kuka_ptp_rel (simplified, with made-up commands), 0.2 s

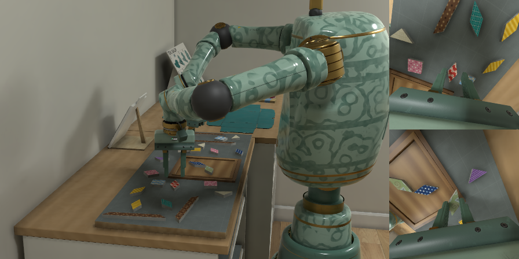R joints 100 22 -118 99 109 -73 29, 450 -88 72, 1 1 -100, 93 -37 1, 25. L joints 82 40 -95 106 103 -95 17, 440 171 72, 0 0 -100, 98 19 0, 35. Torso joints 349. Base. Camera 179 1568 594, 14 -95 -27, -99 -15 1

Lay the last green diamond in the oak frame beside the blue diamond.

R: PTP_REL {A1 -1.31, A2 -0.89, A3 1.87, A4 3.44, A5 -1.77, A6 -2.35, A7 -14.81}
R: GRIP(20.3)
L: PTP_REL {A1 -0.52, A2 4.36, A3 1.85, A4 -5.13, A5 1.33, A6 1.32, A7 -6.79}
